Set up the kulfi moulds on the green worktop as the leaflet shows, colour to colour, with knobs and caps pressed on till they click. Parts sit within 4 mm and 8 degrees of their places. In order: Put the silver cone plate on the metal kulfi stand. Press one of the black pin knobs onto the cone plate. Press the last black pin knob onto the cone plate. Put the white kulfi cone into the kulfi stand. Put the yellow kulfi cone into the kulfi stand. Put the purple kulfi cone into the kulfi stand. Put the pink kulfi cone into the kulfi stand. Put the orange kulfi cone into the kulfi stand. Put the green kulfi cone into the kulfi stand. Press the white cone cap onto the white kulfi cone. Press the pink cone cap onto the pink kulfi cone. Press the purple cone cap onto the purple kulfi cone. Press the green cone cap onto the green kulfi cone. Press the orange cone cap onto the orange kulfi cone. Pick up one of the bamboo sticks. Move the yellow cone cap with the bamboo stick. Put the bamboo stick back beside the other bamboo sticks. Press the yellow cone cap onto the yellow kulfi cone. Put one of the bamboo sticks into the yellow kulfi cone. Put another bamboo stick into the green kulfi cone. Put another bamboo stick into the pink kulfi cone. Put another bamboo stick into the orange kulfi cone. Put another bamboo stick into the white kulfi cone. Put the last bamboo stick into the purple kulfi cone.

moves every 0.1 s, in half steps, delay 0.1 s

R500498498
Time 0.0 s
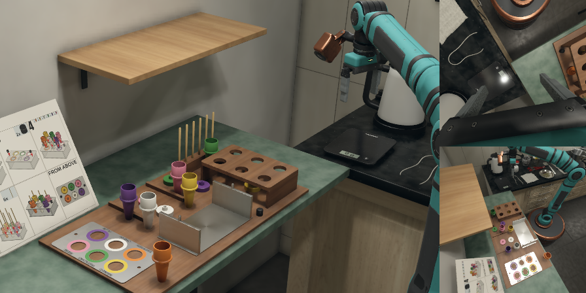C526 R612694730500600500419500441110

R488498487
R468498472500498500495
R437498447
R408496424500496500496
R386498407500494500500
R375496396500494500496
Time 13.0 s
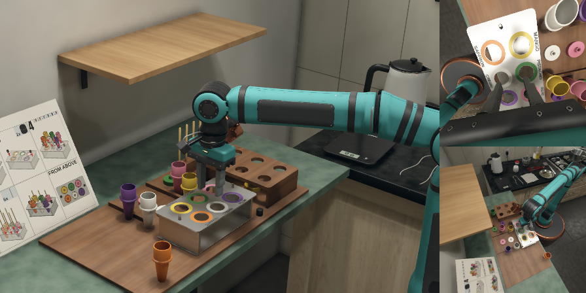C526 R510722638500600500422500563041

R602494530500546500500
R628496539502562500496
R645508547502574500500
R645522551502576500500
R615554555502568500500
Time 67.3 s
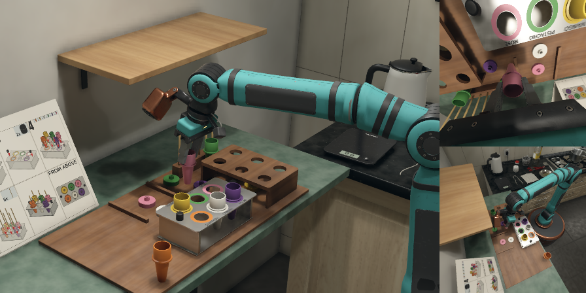C526 R495717670480597515439500421037

R534448468
R531448472
R532446468
R532454466
R530468464
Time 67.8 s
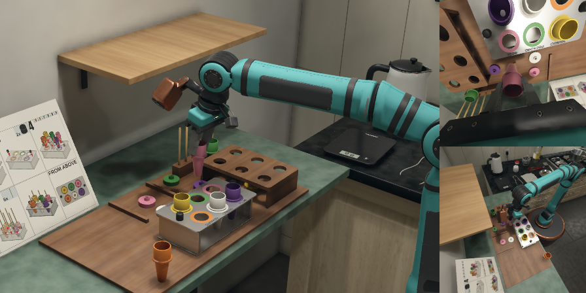C526 R502707664480597515439500421037

R532494462500498500500
R537514459
R543528459
R542530461
R531522472
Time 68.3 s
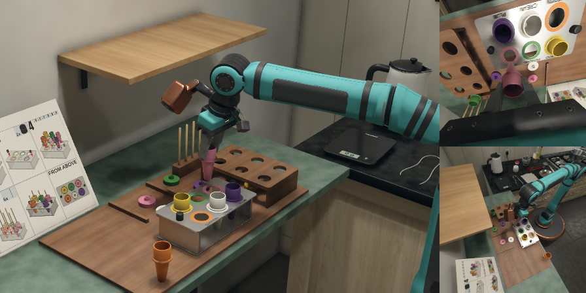C526 R508709657479597515440500420037

R518512484
hold
hold
hold
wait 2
R504514500
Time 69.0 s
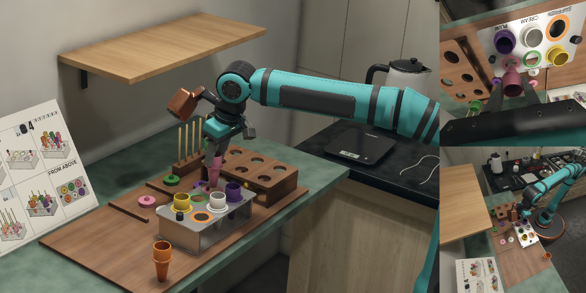C526 R510711655480597515440500420037

R504532500500500502500
R504554500
R504566498
R504568498
R502560498
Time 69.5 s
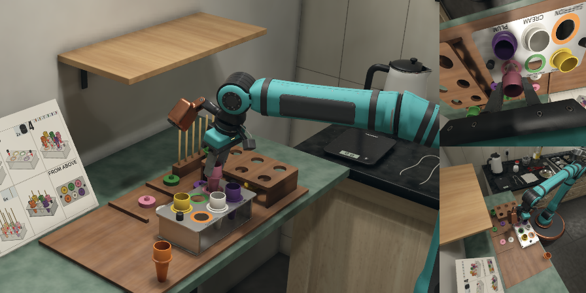C526 R511721655479597515440499420037

R502546500
R502532500
R504518500
hold
hold
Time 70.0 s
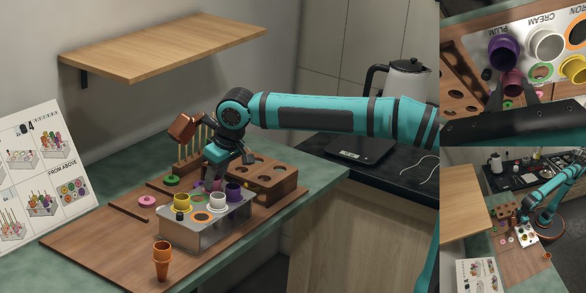C526 R511728655479597515440499420037

R502498500
hold
hold
hold
R502498500500500500510
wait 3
